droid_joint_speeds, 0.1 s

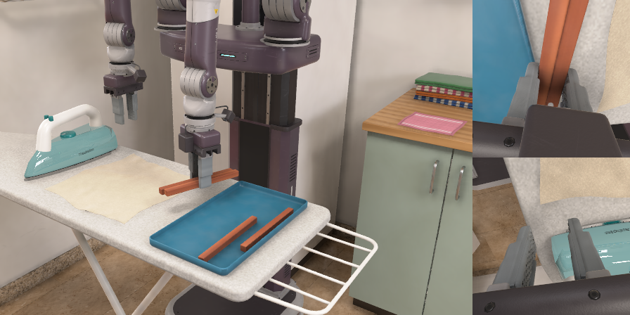R joints -9 24 40 114 -4 2 104, 324 -148 996, 0 0 -100, 100 -3 0, 36. L joints 1 62 -1 113 -1 6 -19, 425 195 943, 1 0 -100, -33 -94 0, 27. Torso joints 886. Base. Camera 1225 852 1425, -76 -53 -38, -58 82 1

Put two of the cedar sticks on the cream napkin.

[0.00, -0.01, 0.01, 0.00, -0.01, -0.01, 0.01, 0.62, -0.66, 0.12, -0.05, -0.37, 0.02, 0.28, -0.88, 0.74, 0.000, 0.000, 0.000, 0.00]
